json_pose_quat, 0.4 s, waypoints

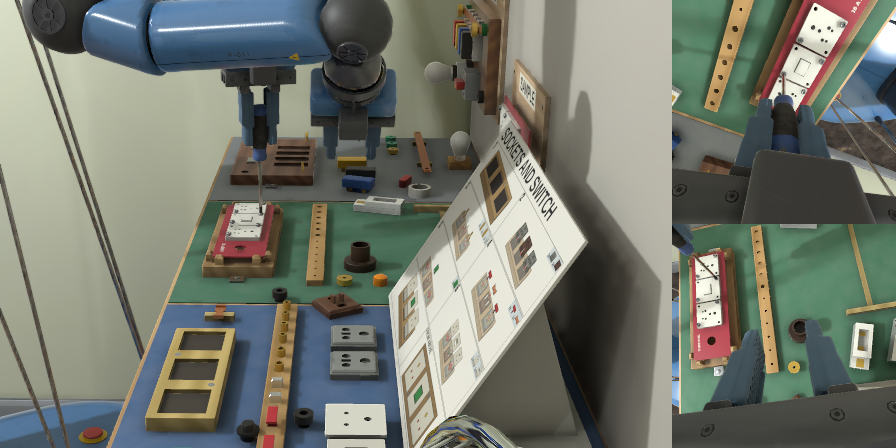R 509 -175 181, 0 67 -75, 100 0 -1, 37. L 386 -4 147, 0 0 -100, -97 -24 0, 22. Base. Camera 487 -1382 510, 0 94 -34, 100 0 1
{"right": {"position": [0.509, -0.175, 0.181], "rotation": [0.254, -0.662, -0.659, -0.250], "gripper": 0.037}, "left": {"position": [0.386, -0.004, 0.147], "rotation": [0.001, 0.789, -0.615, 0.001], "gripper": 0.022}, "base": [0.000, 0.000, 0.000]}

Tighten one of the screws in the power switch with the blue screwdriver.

{"right": {"position": [0.510, -0.175, 0.180]}, "left": {"position": [0.385, -0.003, 0.145], "rotation": [0.001, 0.416, -0.909, -0.001], "gripper": 0.000}}
